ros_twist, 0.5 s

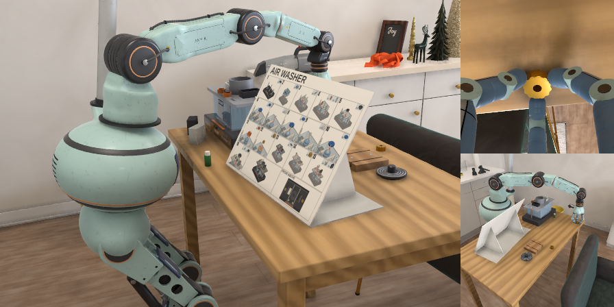R 640 240 18, 0 0 -100, 60 80 0, 25, tips 0 -20 147, 18 10 147, -18 10 147. Base. Camera -182 -1335 496, 28 90 -34, 95 -31 -4

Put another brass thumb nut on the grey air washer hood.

twist: {linear: {x: -0.002, y: 0.000, z: 0.018}, angular: {x: 0.00, y: 0.00, z: 0.03}}
gripper: {position: 0.008}
thumb: {thumb_x: 0.000, thumb_y: 0.006, thumb_z: -0.004}
index: {index_x: -0.014, index_y: -0.008, index_z: -0.009}
middle: {middle_x: 0.010, middle_y: -0.006, middle_z: -0.007}
cmd_vel: {linear: {x: 0.000, y: 0.000}, angular: {z: 0.000}}
